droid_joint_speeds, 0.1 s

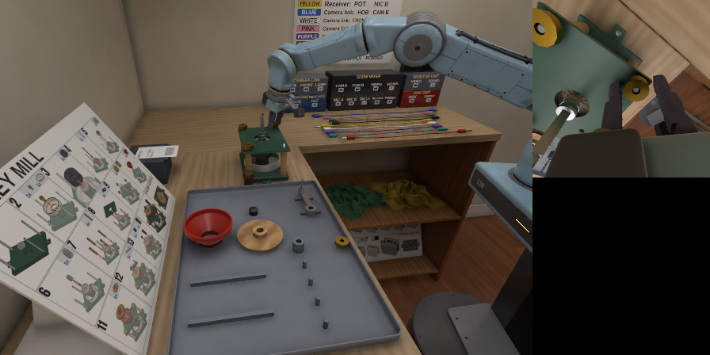R joints 8 64 -17 47 -5 68 -10, 774 -189 116, 19 -11 -97, -48 -88 0, 35. Torso joints 582. Camera 710 714 451, 8 -86 -50, -100 -9 0

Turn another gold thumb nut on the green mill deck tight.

[0.34, -0.12, 0.65, 0.18, -0.16, -0.09, -1.79, 0.51, 0.000]
